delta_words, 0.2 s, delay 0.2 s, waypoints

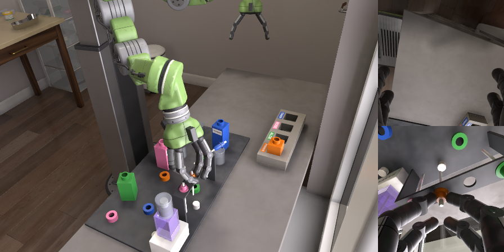R -22 562 559, 21 94 -27, 80 0 60, 11, tips 19 -13 148, 18 14 148, -18 11 147, -18 -11 147. L 222 508 1304, -3 99 -17, 98 0 -17, 126, tips 18 74 147, 18 -74 147, -18 -74 147, -18 74 147. Base. Camera 1453, -4 59 80, 100 6 0

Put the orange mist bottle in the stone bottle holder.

R right 1 down 1 close 1t500499498i500499499m500494500r500505500 L right 1 tipaway 0 B501501500
